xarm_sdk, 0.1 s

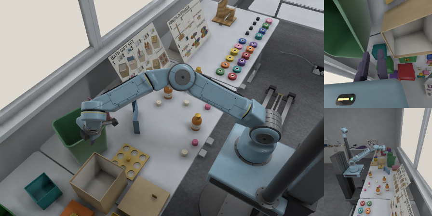R 631 403 243, 21 13 -97, -96 22 -18, 19. Base. Camera 101 717 1093, 34 -55 -76, -85 -53 1
arm.set_servo_cartesian([630.9, 403.0, 242.9, -169.5, 9.8, -101.4])
arm.set_gripper_position(227)
base.move(0.0, 0.0, 0.0)

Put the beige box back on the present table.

arm.set_servo_cartesian([583.4, 424.8, 233.2, -172.6, 6.4, -97.5])
